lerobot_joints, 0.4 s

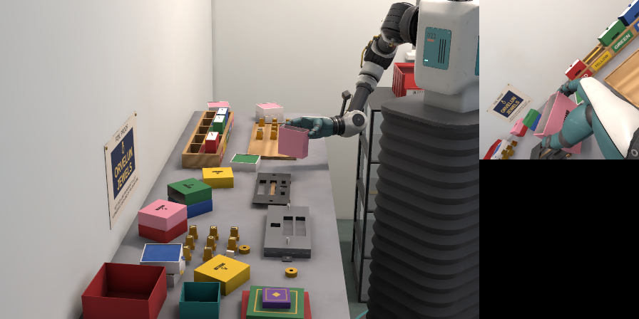R joints -58 46 109 -100 -52 -125, 262 -358 139, 94 34 -7, 34 -94 0, 86, tips 15 -1 125, 24 100 126, 7 100 125, -10 42 56, -22 42 51. Torso joints 387. Base. Camera 1525 1115 738, -54 -77 -34, -82 58 0
{"j1.pos": -58.1, "j2.pos": 46.4, "j3.pos": 108.8, "j4.pos": -100.1, "j5.pos": -52.0, "j6.pos": -125.3, "grip.pos": 89, "thumb_x.pos": 14.9, "thumb_y.pos": -1.1, "thumb_z.pos": 124.6, "index_x.pos": 23.8, "index_y.pos": 99.6, "index_z.pos": 125.6, "middle_x.pos": 6.5, "middle_y.pos": 99.5, "middle_z.pos": 125.3, "ring_x.pos": -10.5, "ring_y.pos": 42.3, "ring_z.pos": 56.0, "little_x.pos": -22.1, "little_y.pos": 41.6, "little_z.pos": 50.7, "t1.pos": 387.4, "forward.pos": 0.0, "left.pos": 0.0, "turn_left.pos": 0.0}

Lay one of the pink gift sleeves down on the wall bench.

{"j1.pos": -57.9, "j2.pos": 46.2, "j3.pos": 108.9, "j4.pos": -100.1, "j5.pos": -51.7, "j6.pos": -125.8, "grip.pos": 74, "thumb_x.pos": 15.2, "thumb_y.pos": 11.4, "thumb_z.pos": 125.9, "index_x.pos": 22.8, "index_y.pos": 92.4, "index_z.pos": 127.6, "middle_x.pos": 6.6, "middle_y.pos": 92.7, "middle_z.pos": 125.4, "ring_x.pos": -10.7, "ring_y.pos": 42.5, "ring_z.pos": 55.9, "little_x.pos": -21.7, "little_y.pos": 41.6, "little_z.pos": 50.5, "t1.pos": 387.4, "forward.pos": -27.9, "left.pos": -34.2, "turn_left.pos": -0.1}
